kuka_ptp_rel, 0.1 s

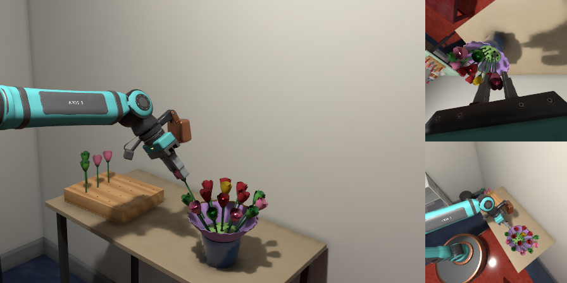R joints 19 -16 115 -34 61 21, 514 -269 244, 19 -58 -79, 51 75 -42, 25. Base. Camera -539 -761 735, 88 34 -32, 38 -92 6

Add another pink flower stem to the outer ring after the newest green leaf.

PTP_REL {A1 0.41, A2 0.28, A3 0.44, A4 -0.12, A5 -0.83, A6 0.09}
GRIP(23.3)
